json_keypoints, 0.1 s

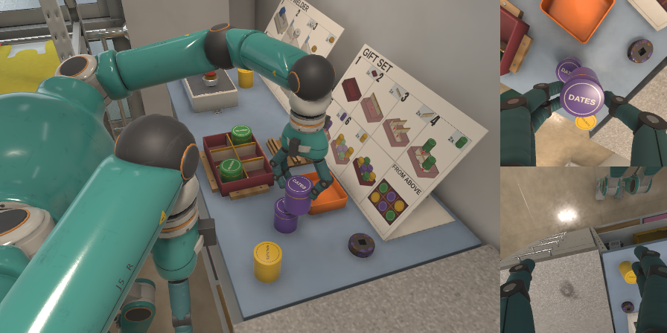R 292 -294 1071, 0 0 -100, 0 100 0, 126, tips 0 -75 146, 12 74 147, -12 74 147. L 512 -50 1007, 1 0 -100, 68 -73 1, 47, tips 0 32 145, 12 -32 146, -12 -32 147. Base. Camera 338 -568 1517, 11 75 -65, 99 -14 0
{"right": {"points": [291.9, -294.4, 1191.3, 291.9, -367.3, 1071.2, 292.0, -221.2, 1071.4], "thumb": [0.0, -74.9, 145.6], "index": [11.5, 73.7, 146.7], "middle": [-11.5, 73.6, 146.7]}, "left": {"points": [510.9, -49.8, 1126.8, 534.4, -74.6, 1007.0, 488.8, -25.7, 1006.6], "thumb": [0.0, 31.7, 145.3], "index": [11.5, -32.4, 146.4], "middle": [-11.5, -32.2, 146.6]}, "base": [0.0, 0.0, 0.000]}

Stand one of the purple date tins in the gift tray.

{"right": {"points": [291.7, -294.1, 1191.1, 291.7, -367.1, 1071.1, 291.7, -221.0, 1071.2]}, "left": {"points": [497.4, 4.6, 1130.1, 517.3, -12.6, 1010.2, 478.0, 21.6, 1010.1], "thumb": [0.0, 8.1, 137.5], "index": [11.5, -14.4, 141.9], "middle": [-11.5, -12.3, 141.7]}, "base": [0.0, -0.2, 0.000]}
